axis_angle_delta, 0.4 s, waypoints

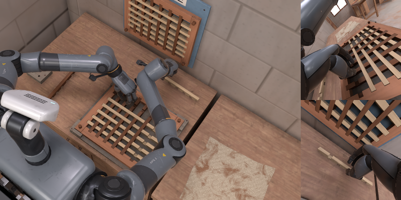R 716 -2 945, 3 -1 -100, 100 -1 3, 17, tips 17 30 123, 25 63 124, 6 64 124, -13 40 66. L 510 64 942, -3 -6 -100, -4 100 -6, 18, tips 17 -29 124, 25 -64 125, 6 -64 125, -13 -40 66. Base. Camera -75 -387 2264, 43 24 -87, 59 -81 7

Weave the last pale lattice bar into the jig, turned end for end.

right position: 2.4 5.5 -2.8; rotation: 0.25 -0.92 -0.31 1.1; gripper: 1.7; thumb: 0.0 0.0 0.0; index: 0.0 0.0 0.0; middle: 0.0 -0.1 0.0; ring: 0.0 0.0 0.0
left position: -2.8 10.1 -0.1; rotation: -0.12 0.50 -0.86 2.0; thumb: 0.0 0.0 0.0; index: 0.0 0.0 0.0; middle: 0.0 0.1 -0.1; ring: 0.0 0.0 -0.1
base: 0.0 0.0 0.0
